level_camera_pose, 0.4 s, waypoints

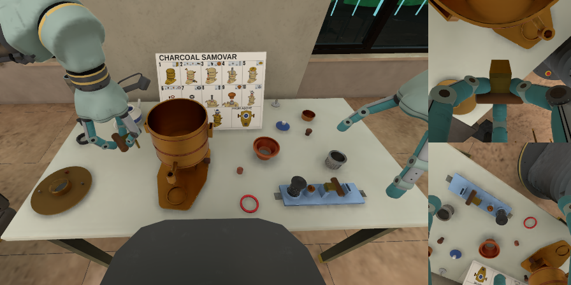R 305 259 214, 0 100 0, -100 0 -9, 142, tips 0 -82 147, 71 41 147, -71 41 147. L -218 327 307, -4 100 1, 95 4 -31, 23, tips 0 20 146, 18 -9 146, -16 -9 146. Base. Camera 571, 0 74 67, 100 0 0
R576565304500600500400500491142t500500500i500500500m500500500 L445582327496600501595504469023t500500500i500500500m500500500 B500500500

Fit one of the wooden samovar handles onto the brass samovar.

L441577344496600501570503429008t500484493i484512490m513510492
